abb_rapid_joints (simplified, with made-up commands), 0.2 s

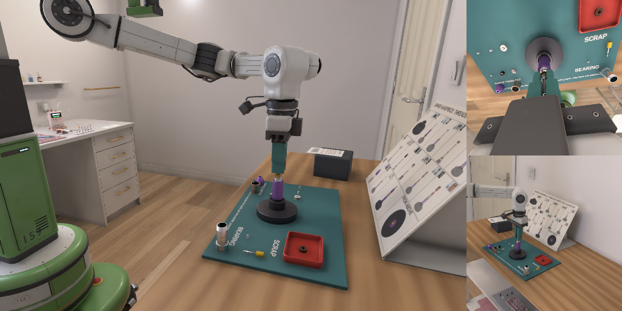R joints -42 73 87 76 -73 -89 -34, 875 7 131, 0 0 -100, 0 -100 0, 10. Torso joints 481. Base. Camera 965 -584 340, -31 90 -29, 95 32 0
MoveAbsJ [-42.5,72.9,87.2,76.3,-72.8,-88.7,-33.7], v10, fine, tool0;
g_MoveTo 10.4;
Set_torso [480.6];
Set_base [0.0,0.0,0.0];

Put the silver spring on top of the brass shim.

MoveAbsJ [-42.4,72.5,87.4,76.0,-72.4,-88.3,-33.6], v30, fine, tool0;
g_MoveTo 7.6;
